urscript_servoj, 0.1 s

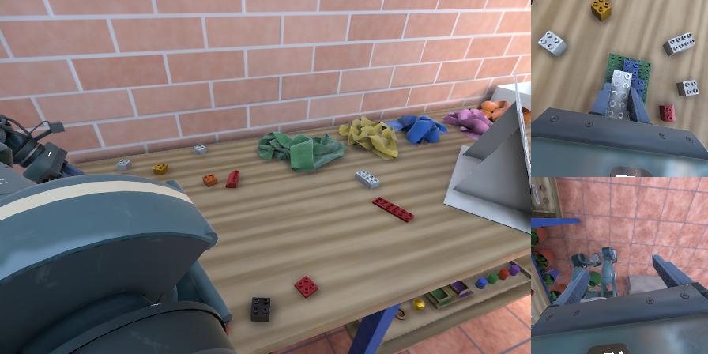R joints 131 68 -95 116 -60 112 -127, 330 -303 277, 0 0 -100, 0 -100 0, 110. L joints 91 115 -114 25 -36 90 -108, 27 785 49, 56 -13 -82, -23 -97 0, 30. Torso joints 300. Base. Head 54 34. Camera 81 70 446, 49 67 -56, 81 -59 0
servoj([2.2922, 1.1903, -1.6606, 2.0233, -1.0516, 1.9618, -2.2147]) # right
rq_move(0) # right
servoj([1.5958, 2.0070, -1.9938, 0.4444, -0.6197, 1.5680, -1.8818]) # left
rq_move(185) # left
set_torso([0.300])
set_base([0.000, 0.000, 0.0000])
set_head([0.9400, 0.6012])

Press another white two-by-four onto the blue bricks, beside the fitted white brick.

servoj([2.2937, 1.1785, -1.6597, 2.0205, -1.0474, 1.9618, -2.2062]) # right
servoj([1.6454, 1.9892, -2.0545, 0.4324, -0.6370, 1.5471, -1.8817]) # left
rq_move(255) # left
set_base([0.000, 0.000, 0.0001])
